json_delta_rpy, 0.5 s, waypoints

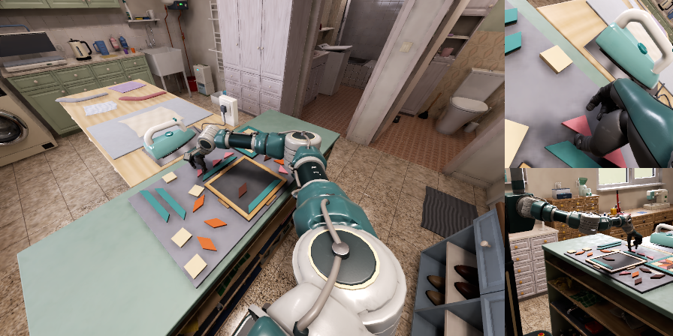R 656 -314 36, -1 0 -100, 99 17 -1, 26, tips 15 18 124, 15 75 125, 7 43 74, -10 40 66, -21 39 59. Base. Head -48 44. Camera 109 -66 574, 48 -54 -70, -75 -66 0

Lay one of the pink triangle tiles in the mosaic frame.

{"arm": {"position": {"x": 0.0, "y": 0.0, "z": -8.0}, "grip": 0.27, "thumb": {"thumb_x": -0.1, "thumb_y": 0.2, "thumb_z": 0.0}, "index": {"index_x": -0.1, "index_y": 0.6, "index_z": 0.5}, "middle": {"middle_x": 0.0, "middle_y": -0.1, "middle_z": 0.0}, "ring": {"ring_x": -0.1, "ring_y": 0.0, "ring_z": -0.3}, "little": {"little_x": 0.3, "little_y": 0.0, "little_z": 0.0}}, "base": {"forward": -0.2, "left": -0.3, "turn_left": 0.0}, "head": {"pan": 0.5, "tilt": 0.1}}
